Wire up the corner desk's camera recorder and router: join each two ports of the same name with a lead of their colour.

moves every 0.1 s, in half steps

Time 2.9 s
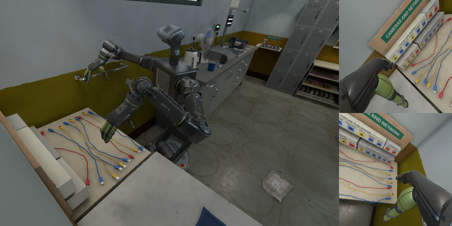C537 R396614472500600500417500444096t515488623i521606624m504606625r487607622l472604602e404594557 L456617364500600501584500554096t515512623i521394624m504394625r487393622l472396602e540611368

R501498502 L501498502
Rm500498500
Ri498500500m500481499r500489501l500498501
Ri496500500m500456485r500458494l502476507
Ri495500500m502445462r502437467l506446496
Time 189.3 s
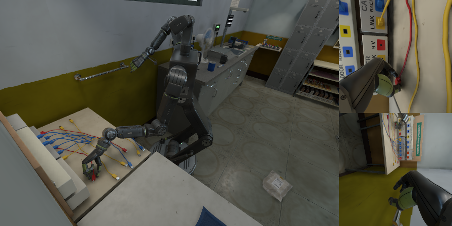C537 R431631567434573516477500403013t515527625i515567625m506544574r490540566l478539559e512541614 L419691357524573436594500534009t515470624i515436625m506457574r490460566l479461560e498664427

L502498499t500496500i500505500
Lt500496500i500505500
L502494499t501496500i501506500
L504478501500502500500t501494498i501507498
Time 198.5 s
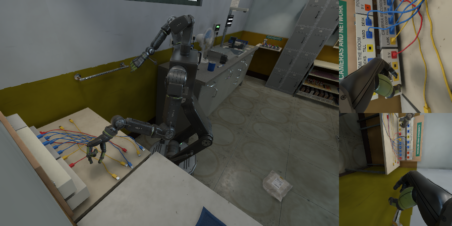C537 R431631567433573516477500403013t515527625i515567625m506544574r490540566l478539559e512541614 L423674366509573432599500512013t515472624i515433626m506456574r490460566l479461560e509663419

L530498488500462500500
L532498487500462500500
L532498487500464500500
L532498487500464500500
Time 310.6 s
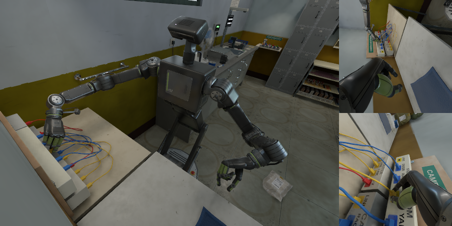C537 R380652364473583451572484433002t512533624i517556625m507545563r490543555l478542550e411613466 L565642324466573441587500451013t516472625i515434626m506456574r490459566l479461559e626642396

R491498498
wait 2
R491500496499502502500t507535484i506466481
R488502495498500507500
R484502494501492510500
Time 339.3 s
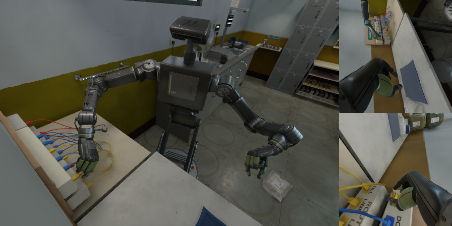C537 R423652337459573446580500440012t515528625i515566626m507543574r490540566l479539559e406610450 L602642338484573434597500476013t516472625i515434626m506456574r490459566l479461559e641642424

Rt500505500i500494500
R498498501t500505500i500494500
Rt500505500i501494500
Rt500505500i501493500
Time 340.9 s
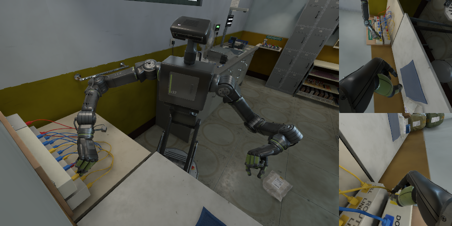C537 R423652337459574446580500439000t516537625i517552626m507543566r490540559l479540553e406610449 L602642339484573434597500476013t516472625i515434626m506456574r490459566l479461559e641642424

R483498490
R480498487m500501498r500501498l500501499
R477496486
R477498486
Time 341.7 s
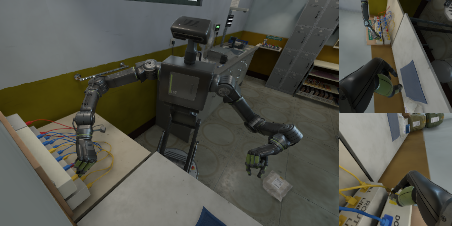C537 R422652335459574446580500440000t517537625i516552626m507545563r490542556l478542551e406610448 L602642339484573434597500476013t516472625i515434626m506456574r490459566l479461559e641641424

R484502494
R486502496
R488502495
hold
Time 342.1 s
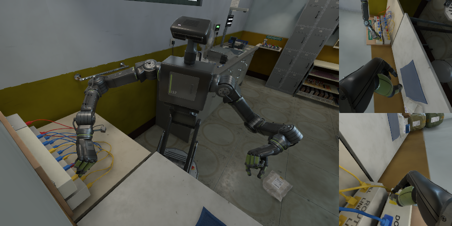C537 R422652336459573446580500440000t517537625i516552626m507545563r490542556l478542551e406610448 L602642338484573434597500476013t516472625i515434626m506456574r490459566l479461559e641641424

hold
R493498498t502533484r500501500
R498498501t501524490i504478490m500499503r500500501l501499502
R498498501t500505497i501498498m500498507r500499504l500499503
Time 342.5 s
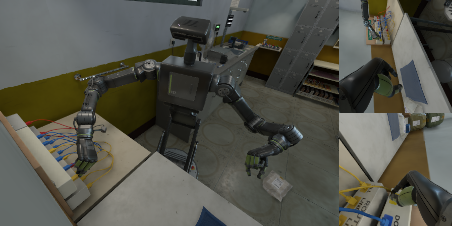C537 R422652336458573446579500439000t516537625i517553626m507544564r490542557l478542552e406610449 L602642338484573434597500476013t516472625i515434626m506456574r490459566l479461559e641642424

R499496502t499492499i499513500m500499506r500498508l501498507e498494501
R508488512t499490500i498517500m500499508r500499505l500499504e494490510
R520480526t499489500i498514499m500500503e491490521
R528472542t499495500i499505499m500500502r500500502l500500502
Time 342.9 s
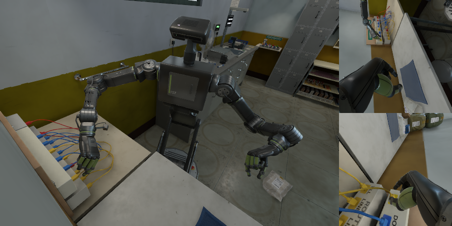C537 R425649339458573446579500439014t515527624i515568625m507543572r490541563l478540557e405609451 L602642338484573434597500476013t516472625i515434626m506456574r490459566l479461559e641641424

R534464555499502498500t500499500i500499500m500500502
R529460567501506496500r500500502
R522460573502510493500r500500502
R515460575502512491500l501499501
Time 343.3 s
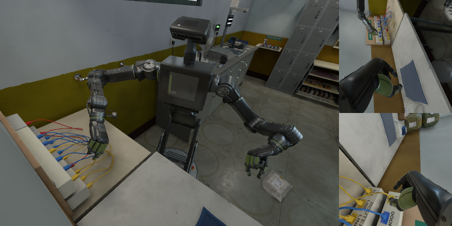C537 R430640354458575448576498435013t515527624i515567626m507543574r490540565l478540559e402605461 L602642338484573434597500476013t516472625i515434626m506456574r490459566l479461559e641642424

R511466570502512491500
R507474554502510493500
R504480536503508495500
R501490518
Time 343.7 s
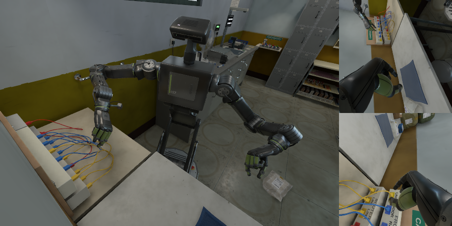C537 R432635364458577452571495430013t515527624i515567626m507543574r490540566l479539559e401601471 L602642338484573434597500476013t516472625i515434626m506456574r490459566l479461559e641642424

hold
hold
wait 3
R500498500
hold
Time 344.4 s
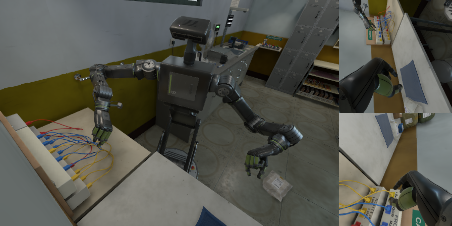C537 R432635364458577453571495430013t515527624i515567626m507543574r490540566l479539559e401600471 L602642338484573434597500476013t516472625i515434626m506456574r490459566l479461559e641641424

hold
hold
R498498499501502502500
R488494495501506504500
R476488490500514506500e503516487
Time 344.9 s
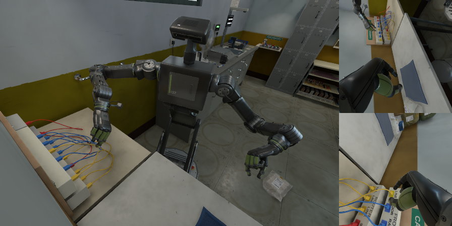C537 R430634363455577454569497427013t515527624i515567626m507543574r490540566l479539559e401601470 L602642338484573434597500476013t516472625i515434626m506456574r490459566l479461559e641642424

R465482485500522508500e506526476
R452478484500532508500e508536471
R441474490498540507500e512542470
R434476500499546504500e515548473
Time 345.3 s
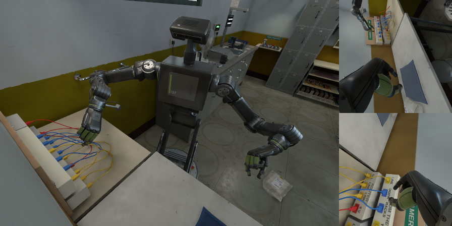C537 R418630361441574468547500412013t515527624i515567626m507543574r490540566l479539559e402608465 L602642338484573434597500476013t516472625i515434626m506456574r490459566l479461559e641642424

R429480512500550500500e518550474
R429486522499552496500e519550478
R438494530498550494500e520546482
R449498533500542494500e517536487
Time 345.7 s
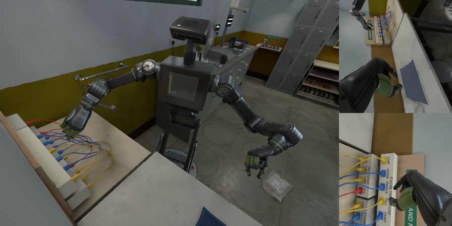C537 R403628367437577492512499401013t515527624i515567626m507543574r490540566l479539559e406619460 L602642338484573434597500476013t516472625i515434626m506456574r490459566l479461559e641642424

R466502526501532496500e512526492
R482502516501518498500e507514494
hold
hold
hold
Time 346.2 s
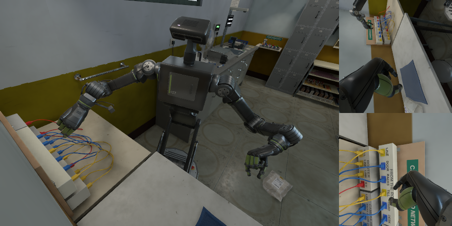C537 R399629370438578500500500400013t515527624i515567626m507543574r490540566l479539559e408622459 L602642338484573434597500476013t516472625i515434626m506456574r490459566l479461559e641642424

hold
R501498504
R499498504 B500500501
R497498505 B499499503
R497498505500502500500 B499499504
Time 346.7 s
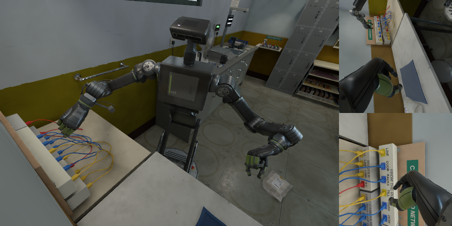C537 R399629370438578499501500400013t515527624i515567626m507543574r490540566l479539559e408622459 L602642338484573434597500477013t516472625i515434626m506456574r490459566l479461559e641642424

R496498507 B498498505
R494498510498504501500 B498498506
R493498512 B498497508
R491498513500504500500 B497497509
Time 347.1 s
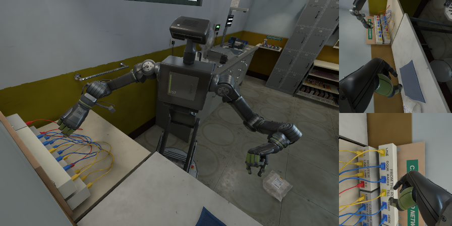C537 R399629370438578499500499400013t515527624i515567626m507543574r490540566l479539559e407622459 L604642341485573433598500479013t516472625i515434626m506456574r490459566l479461559e641642427

R489498513500504500500 B496497510
R490498515500504500500 B496496511
R490498515500504500500 B496496513
R488498516500506500500 B496496514
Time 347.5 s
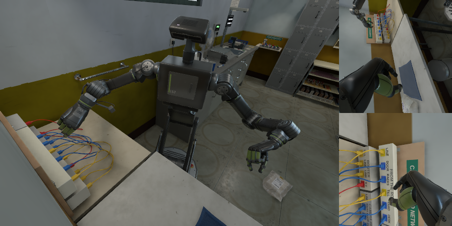C537 R399629370438578499501499400013t515527624i515567626m507543574r490540566l479539559e405621459 L607642346487573433598500482013t516472625i515434626m506456574r490459566l479461559e641642433

R486498518500506500500 B496495515
R486498518500508500500 B495494516
R485498519500508500500 B495494517
R483498521500506500500 B494494518
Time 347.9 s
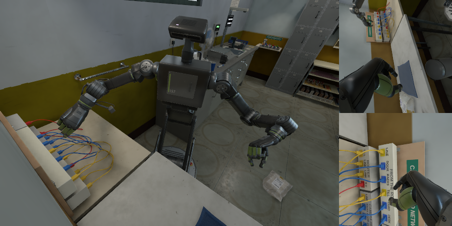C537 R399629370438578500500499400013t515527624i515567626m507543574r490540566l479539559e403620459 L611642352491573432599500487013t516472625i515434626m506456574r490459566l479461559e641642441

R484498523500508500500 B494494519
R484498523500508500500 B494494520
R482498524500508500500 B494493521
R482500524500508500500 B493493522
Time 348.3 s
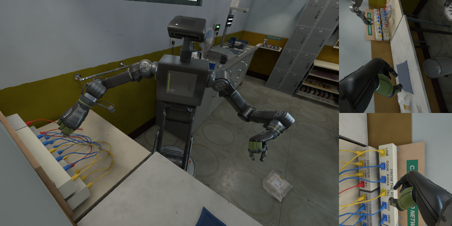C537 R399629370438578499500499400013t515527624i515567626m507543574r490540566l479539559e400618459 L616642361495573432600500493013t516472625i515434626m506456574r490459566l479461559e640642451

R480498524500510500500 B493493522
R480498526500510500500 B493493522
R480498526500510500500 B493492523
R480498526500508500500 B493492523
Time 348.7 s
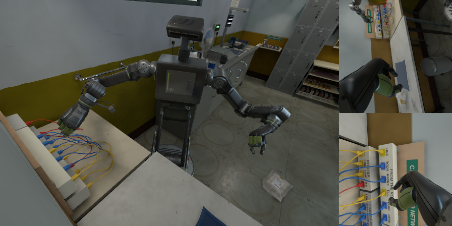C537 R399629370438578500500499400013t515527624i515567626m507543574r490540566l479539559e396615458 L621642371500573432600500500013t516472625i515434626m506456574r490459566l479461559e639642463

R480498526500508500500 B493492524
R478498527500510500500 B493492524
R478498527500510500500 B492492524
R480498526500510500500 B492492524
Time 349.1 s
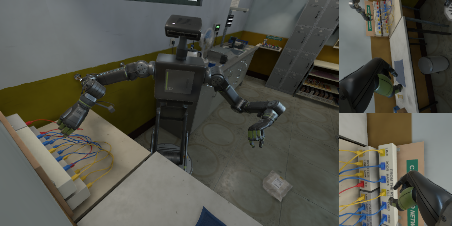C537 R399629370438578499500499400013t515527624i515567626m507543574r490540566l479539559e392611458 L625642381505573432600500507013t516472625i515434626m506456574r490459566l479461559e636642475

R481498528500510500500 B493492525
R480498526500510500500 B493492525
R480500524500510500500e492476523 B492492524
R480500524500510500500e492476523 B492492523
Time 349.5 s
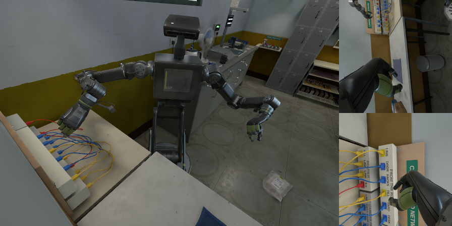C537 R399629370438578499500499400013t515527624i515567626m507543574r490540566l479539559e388606457 L629642393510573432599500515013t516472625i515434626m506456574r490459566l479461559e632642487

R480498526500508500500e492478525 B493492523
R482498526500508500500e494490524 B493493524
R484498523500508500500e497498519 B493493523
R483498521500508500500 B493493522
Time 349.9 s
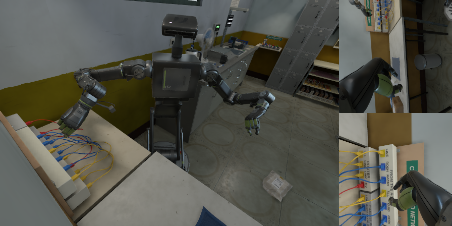C537 R399629370438578499500499400013t515527624i515567626m507543574r490540566l479539559e385603456 L631642404515573433598500522013t516472625i515434626m506456574r490459566l479461559e628642498

R483498521500510500500 B494492522
R481500522500510500500 B494493521
R481500522500508500500 B494493520
R483500521502508499500 B494494519
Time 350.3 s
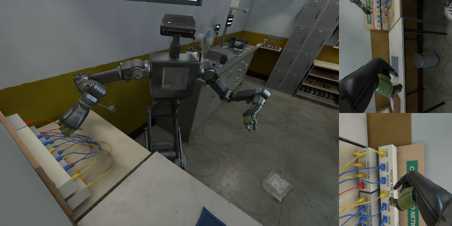C537 R399629370438579499500499400013t515527624i515567626m507543574r490540566l479539559e385610453 L633642414519573434596500528013t516472625i515434626m506456574r490459566l479461559e624642507

R485498521501508502500 B494494519
R486496518501506502500 B494494518
R486498518500506500500 B494494517
R486498516500506500500 B495495516
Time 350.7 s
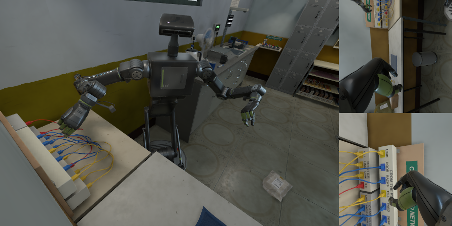C537 R399629370438578499500499400013t515527624i515567626m507543574r490540566l479539559e385615451 L634642423523573436594500534013t516472625i515434626m506456574r490459566l479461559e619642516

R487500514500506500500 B496495515
R491498513500506500500 B496496513
R491500511500506500500 B496496512
R491498511 B496496511
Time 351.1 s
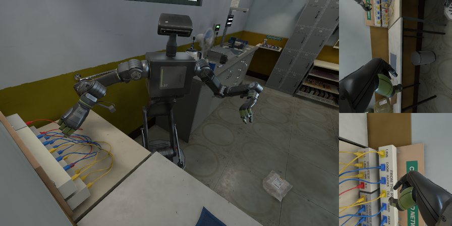C537 R399629370438578499500499400013t515527624i515567626m507543574r490540566l479539559e385618449 L634642430526573437593500538013t516472625i515434626m506456574r490459566l479461559e616642522

R491498511500504500500 B497497510
R493500510500504500500 B498497509
R496498507 B498498507
R497498503501502502500 B498498506
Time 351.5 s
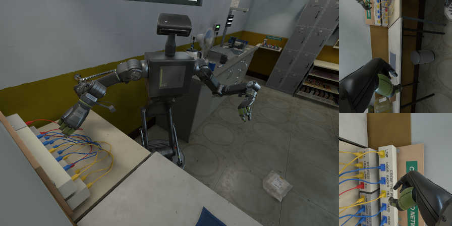C537 R399629370438578499501499400013t515527624i515567626m507543574r490540566l479539559e385620448 L634642434527573437592500540013t516472625i515434626m506456574r490459566l479461559e613642526

R497498505 B498499505
R497498505500502500500
R499500502 B500499501
hold
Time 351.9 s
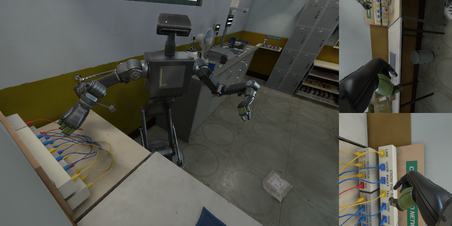C537 R399629371438578499500499400013t515527624i515567626m507543574r490540566l479539559e385620448 L634642436528573438591500541013t516472625i515434626m506456574r490459566l479461559e613642527

hold
hold
hold
R485498513499502496500
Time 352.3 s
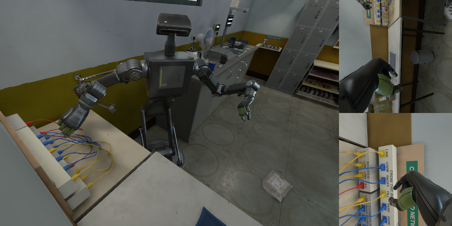C537 R399629370438578499500499400013t515527624i515567626m507543574r490540566l479539559e385620448 L634642436528573438591500541013t516472625i515434626m506456574r490459566l479461559e612642527

R466500526498504492500
R445502540499508488500
R427502552498510484500
R417504559497512482500
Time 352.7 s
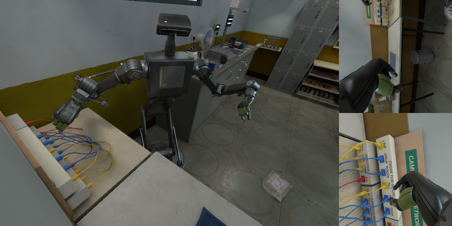C537 R388630379445584501495498400013t515527624i515567626m507543574r490540566l479539559e389631458 L634642436528573438591500541013t516472625i515434626m506456574r490459566l479461559e612642527

R415504561497512480500e524540556
R415502561495512481500
R413502560495512483500
R413504560497512482500
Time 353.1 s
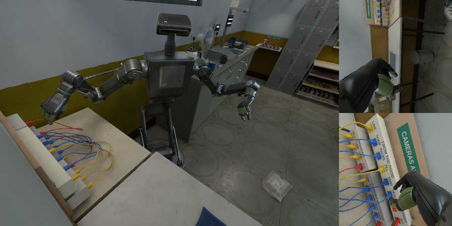C537 R369632393459591502485495401013t515527624i515567626m507543574r490540566l479539559e394639468 L634642436528573438591500541013t516472625i515434626m506456574r490459566l479461559e612642527

R413504560497512482500
R415502559497512482500
R415502561497512482500
R415504561497512482500
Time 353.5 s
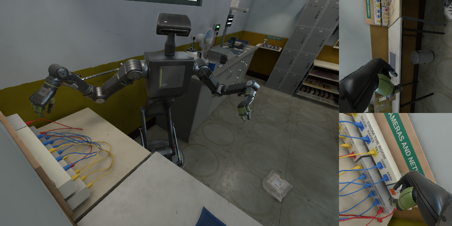C537 R350633407473596502476496403013t515527624i515567626m507543574r490540566l479539559e395640471 L634642436528573438591500541013t516472625i515434626m506456574r490459566l479461559e612642527

R413504560497512482500
R413504560499512482500
R415504559499512482500
R415508559497512482500
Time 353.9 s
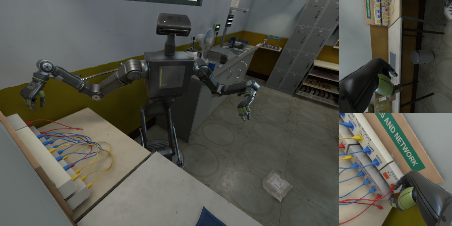C537 R332635421488599502466498406013t515527624i515567626m507543574r490540566l479539559e390634472 L634642436528573437591500541013t516472625i515434626m506456574r490459566l479461559e612642527

R416516555498512484500
R427540537499510488500
R441566519500508492500
R460586497499504496500
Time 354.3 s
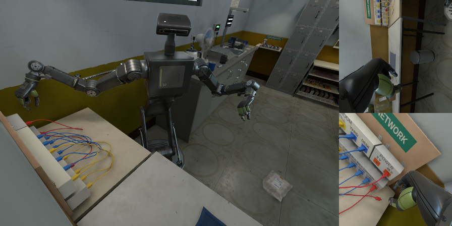C537 R316644430500600500460500409013t515527624i515567626m507543574r490540566l479539559e386628471 L634642436528573437591500541013t516472625i515434626m506456574r490459566l479461559e612642527

R476596482500502500500
R484598480
R488594480
R494588485
